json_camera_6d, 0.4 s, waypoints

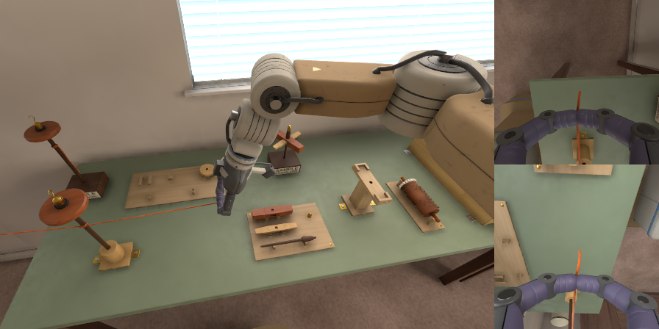R -66 93 529, -34 69 64, 16 71 -69, 0, tips 0 -6 130, 0 5 131. L -624 158 465, 0 70 72, -16 -71 69, 0, tips 0 6 130, 0 -5 131. Base. Head -12 46. Camera 656, 0 -69 -72
{"right": {"position": [-0.066, 0.093, 0.529], "rotation": [0.925, 0.133, 0.355, 0.161, 0.710, -0.685], "gripper": 0.000, "thumb": [0.000, -0.006, 0.130], "index": [0.000, 0.005, 0.131]}, "left": {"position": [-0.624, 0.158, 0.465], "rotation": [-0.986, 0.116, -0.116, -0.164, -0.708, 0.687], "gripper": 0.000, "thumb": [0.000, 0.006, 0.130], "index": [0.000, -0.005, 0.131]}, "base": [0.000, 0.000, 0.000], "head": [-0.210, 0.804]}

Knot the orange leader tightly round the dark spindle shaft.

{"right": {"position": [-0.061, 0.092, 0.530], "rotation": [0.926, 0.132, 0.355, 0.162, 0.710, -0.686], "gripper": 0.000, "thumb": [0.000, 0.007, 0.121], "index": [0.000, -0.015, 0.116]}, "left": {"position": [-0.629, 0.159, 0.464], "rotation": [-0.986, 0.115, -0.118, -0.165, -0.708, 0.687], "gripper": 0.000, "thumb": [0.000, -0.007, 0.121], "index": [0.000, 0.016, 0.115]}, "base": [0.000, 0.000, 0.000], "head": [-0.209, 0.803]}
